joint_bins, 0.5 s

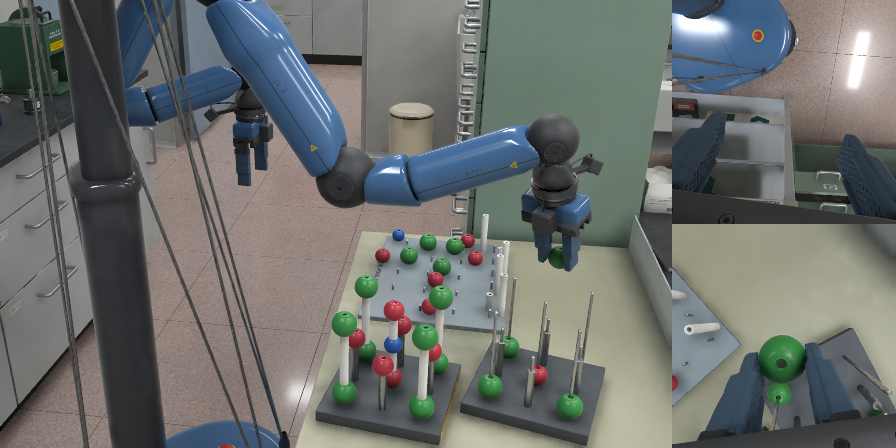R joints 30 26 86 15 -103 125, 568 -433 189, 25 14 -96, 50 -87 0, 36. L joints 0 -39 144 0 -105 -33, 196 216 148, 0 0 -100, 54 84 0, 94. Torso joints 785. Base. Camera -114 -1432 761, 27 87 -41, 96 -29 0

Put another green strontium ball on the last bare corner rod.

155 157 85 131 135 99 83 129 128 128 128 128 127 255 128 128 128 128
